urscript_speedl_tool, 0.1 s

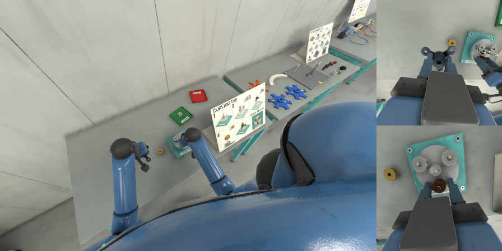R -20 756 387, -18 94 30, 86 0 51, 44. L -228 656 276, -1 95 31, 86 -15 48, 32. Base. Camera 820, 0 83 57, 100 0 0

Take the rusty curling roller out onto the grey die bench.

speedl(in_tool([0.000, 0.000, 0.000, 0.00, 0.00, 0.00]), a=5) # right
rq_move(244) # right
speedl(in_tool([0.000, 0.000, 0.000, 0.00, 0.00, 0.00]), a=5) # left
rq_move(255) # left
set_base([0.000, 0.000, 0.00])
